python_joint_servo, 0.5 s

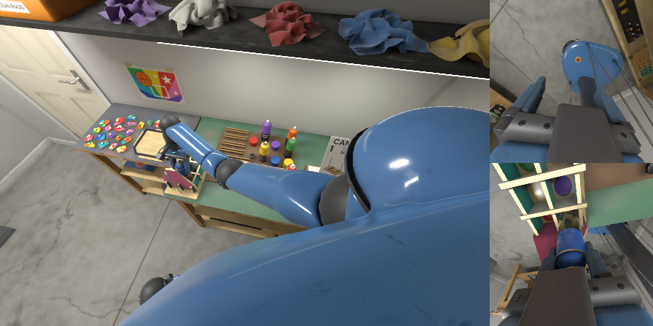R joints -20 44 53 15 -105 63, 592 32 1043, -22 18 -96, -64 -77 0, 51. L joints 3 -42 122 0 -80 0, 172 220 885, 0 0 -100, 5 -100 0, 94. Torso joints 829. Base. Head -28 58. Camera 92 -32 1741, 47 -25 -85, -47 -88 0
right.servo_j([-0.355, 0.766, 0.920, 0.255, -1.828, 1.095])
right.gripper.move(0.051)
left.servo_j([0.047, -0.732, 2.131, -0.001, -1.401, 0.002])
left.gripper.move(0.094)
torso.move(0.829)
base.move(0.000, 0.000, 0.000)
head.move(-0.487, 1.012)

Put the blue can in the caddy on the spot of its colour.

right.servo_j([-0.355, 0.767, 0.886, 0.252, -1.795, 1.087])
right.gripper.move(0.041)
head.move(-0.489, 1.011)
